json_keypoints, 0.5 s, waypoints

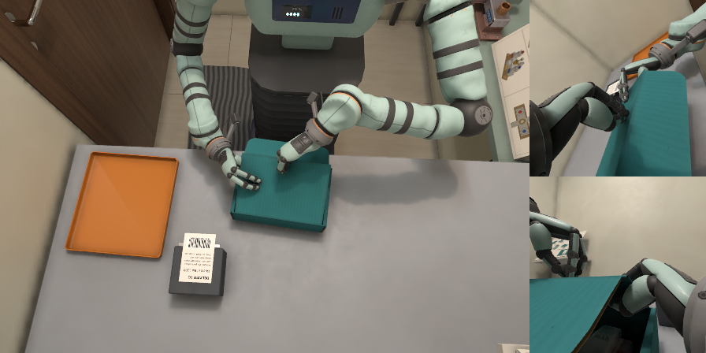R 423 -112 969, 40 85 -34, 77 -11 63, 5, tips 8 25 103, 18 38 104, 4 45 108. L 389 -50 999, 16 -19 -97, -61 75 -24, 0, tips 12 -38 102, 20 -41 105, 3 -41 105. Base. Camera 695 -65 1779, -33 -3 -94, -6 100 -1
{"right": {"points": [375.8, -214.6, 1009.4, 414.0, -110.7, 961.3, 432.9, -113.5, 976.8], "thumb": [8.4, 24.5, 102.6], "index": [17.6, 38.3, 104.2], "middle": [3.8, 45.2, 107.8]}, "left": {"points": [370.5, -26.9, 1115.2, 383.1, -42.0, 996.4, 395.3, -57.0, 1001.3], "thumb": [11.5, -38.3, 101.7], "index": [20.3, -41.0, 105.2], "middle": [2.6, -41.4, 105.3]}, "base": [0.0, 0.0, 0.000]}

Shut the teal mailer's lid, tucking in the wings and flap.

{"right": {"points": [375.5, -214.4, 1006.8, 415.9, -109.4, 963.6, 431.1, -112.0, 976.4], "thumb": [17.1, 54.7, 88.4], "index": [14.6, 16.0, 90.0], "middle": [5.8, 23.0, 93.7]}, "left": {"points": [367.8, -25.5, 1101.0, 380.2, -40.4, 982.2, 392.4, -55.4, 987.0], "thumb": [13.4, -41.3, 102.3], "index": [18.0, -37.3, 104.3], "middle": [3.3, -39.9, 104.5]}, "base": [0.1, 0.0, 0.000]}
